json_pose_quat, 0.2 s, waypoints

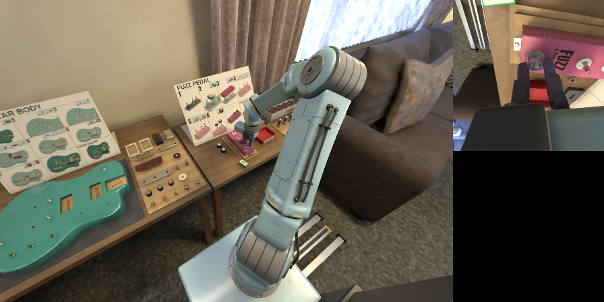R 440 -259 875, 0 1 -100, 94 35 0, 18. Camera 7 142 1447, 58 -37 -73, -54 -84 0
{"arm": {"position": [0.440, -0.259, 0.875], "rotation": [0.003, -0.569, -0.822, -0.003], "gripper": 0.018}}

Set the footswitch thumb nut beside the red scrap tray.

{"arm": {"position": [0.440, -0.259, 0.882], "rotation": [0.003, -0.571, -0.821, -0.002], "gripper": 0.000}}
